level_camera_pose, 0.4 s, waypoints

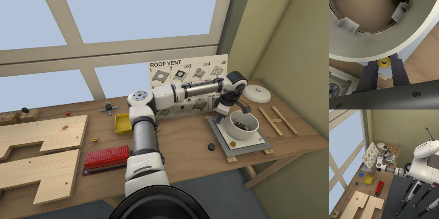R 270 546 446, 0 100 0, -55 0 -83, 21. Base. Camera 605, 0 73 68, 100 0 0
R568636362500600500445500417021 B500500500

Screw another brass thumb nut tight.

R567637362500600500440500420013
